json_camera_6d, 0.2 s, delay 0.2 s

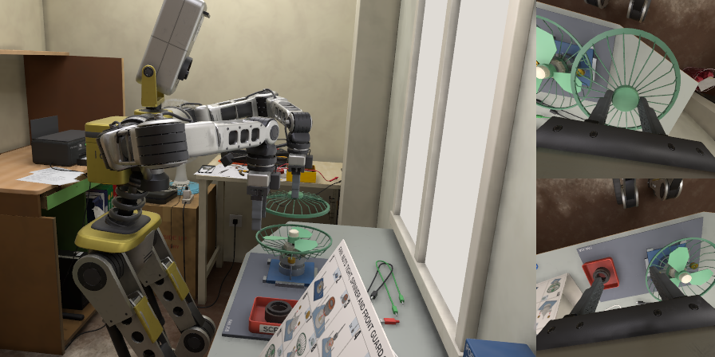R -21 95 1115, -4 97 25, 11 -25 96, 80. L 83 39 1425, -4 97 25, 10 -25 96, 45. Base. Camera 579, 4 -97 -25
{"right": {"position": [-0.021, 0.095, 1.115], "rotation": [-0.993, -0.066, 0.095, 0.108, -0.246, 0.963], "gripper": 0.080}, "left": {"position": [0.083, 0.039, 1.425], "rotation": [-0.994, -0.066, 0.089, 0.103, -0.247, 0.964], "gripper": 0.045}, "base": [0.000, 0.000, 0.000]}

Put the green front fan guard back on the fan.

{"right": {"position": [-0.067, 0.091, 1.045], "rotation": [-0.993, -0.072, 0.092, 0.107, -0.241, 0.965], "gripper": 0.080}, "left": {"position": [0.077, 0.047, 1.313], "rotation": [-0.994, -0.063, 0.090, 0.103, -0.243, 0.965], "gripper": 0.035}, "base": [0.000, 0.000, 0.000]}
